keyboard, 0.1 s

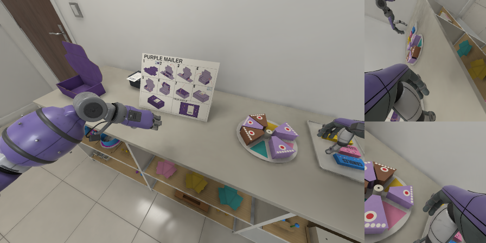R 518 393 279, 0 100 0, 38 0 93, 61, tips 15 9 124, 21 85 125, 4 85 125, -12 86 121. L -136 397 358, 3 84 54, -100 -2 7, 34, tips 15 -22 124, 21 -71 125, 4 -71 125, -12 -71 121. Base. Head 0 46. Camera 522, 0 72 70, 100 0 0

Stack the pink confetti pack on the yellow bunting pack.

B -3 -12 0.3
